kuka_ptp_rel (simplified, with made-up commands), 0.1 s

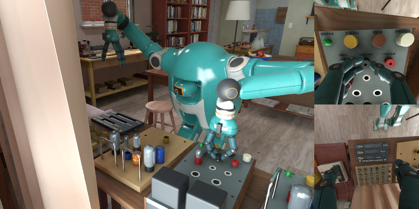R joints 18 128 37 111 133 -98 -46, 363 -299 321, 0 0 -100, 0 100 0, 126, tips 0 -75 146, 12 74 147, -12 74 147. L joints 82 97 -57 123 -84 81 142, 417 330 80, 0 -1 -100, -6 100 -1, 11, tips 0 15 145, 12 -14 146, -12 -13 146. Torso joints 391. Base. Camera 1058 603 520, -70 -61 -36, -66 75 1

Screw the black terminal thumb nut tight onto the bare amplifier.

L: PTP_REL {A1 -0.42, A2 -0.20, A3 0.55, A4 -0.17, A5 0.02, A6 0.29, A7 -11.17}
L: GRIP(0.0)
L: SET_thumb({thumb_x 0.0, thumb_y -1.1, thumb_z -0.6})
L: SET_index({index_x 0.0, index_y 1.5, index_z -0.3})
L: SET_middle({middle_x 0.0, middle_y 1.4, middle_z -0.3})
